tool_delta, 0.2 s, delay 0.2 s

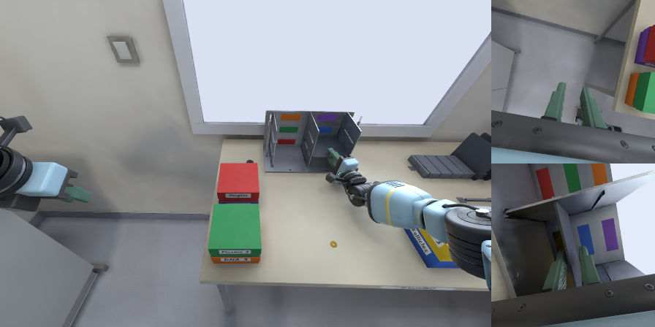R 336 516 590, -23 0 97, 1 -100 0, 20. L -344 324 239, 0 93 38, 100 0 -1, 24. Base. Head 0 44. Camera 591, 0 69 72, 100 0 0

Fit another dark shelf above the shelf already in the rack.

R503502466502498505504 L500500500 B500500500 E499500
